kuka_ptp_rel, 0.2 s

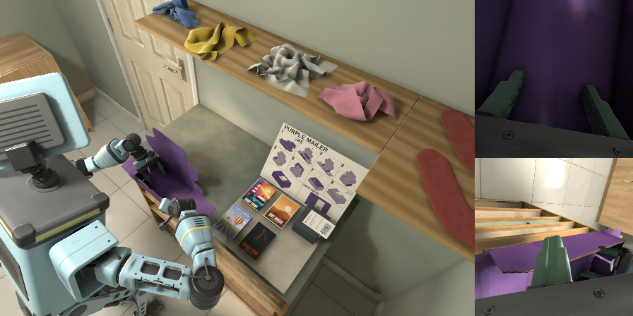R joints 97 66 -91 131 101 -50 30, 340 -145 922, -9 64 -76, -38 68 62, 0. L joints 49 18 -29 107 59 -95 136, 450 62 858, 0 -58 -82, -100 0 0, 72. Torso joints 439. Base. Camera 103 -748 2015, 47 40 -79, 65 -76 1

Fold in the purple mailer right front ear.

R: PTP_REL {A1 -6.01, A2 6.58, A3 -0.22, A4 -0.72, A5 4.52, A6 8.68, A7 -1.61}
